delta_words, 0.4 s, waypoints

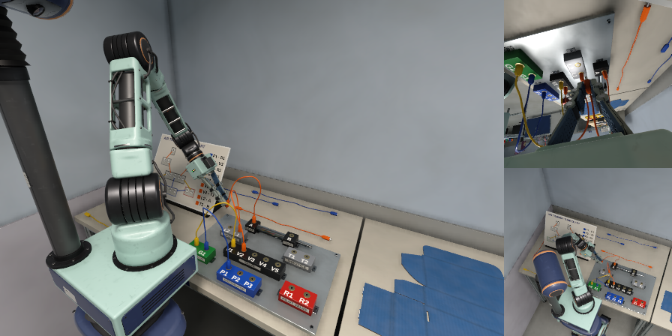R -96 472 801, 57 77 -28, 44 0 90, 14. Base. Camera 617, 1 39 92, 100 -2 0

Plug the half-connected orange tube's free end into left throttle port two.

R right 7 down 45 near 24 tipnear 6 cw 3 tipright 11 close 7 B500500500
